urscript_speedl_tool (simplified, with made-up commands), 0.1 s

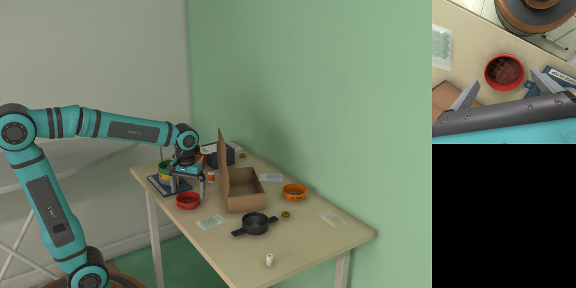R -132 816 1403, -1 100 -1, -92 0 39, 110. Camera 870, -1 41 91, 100 3 0

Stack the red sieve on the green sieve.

speedl(in_tool([0.001, 0.002, 0.065, 0.00, 0.00, 0.00]), a=5)
rq_move(0)
